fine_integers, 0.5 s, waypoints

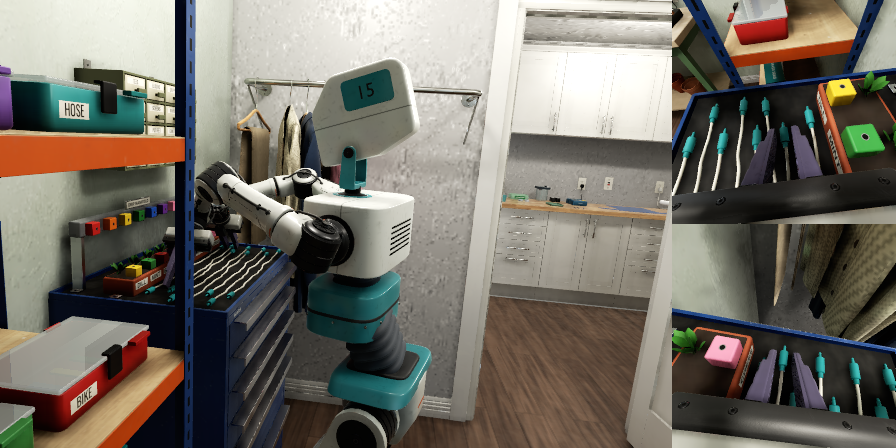R 645 -276 19, 23 -67 -70, -95 -33 0, 25. L 492 180 19, -22 67 -70, 95 32 0, 25. Base. Camera -364 1088 427, 39 -90 -18, -91 -41 6
64544,-27588,1923,20749,-14774,8658,2525,49233,18023,1886,-14212,-19798,-5950,2500,0,0,0

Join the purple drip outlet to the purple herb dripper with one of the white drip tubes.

64541,-27580,1506,20798,-14783,8597,17,49198,18036,1512,-14199,-19804,-5972,0,19,0,-4
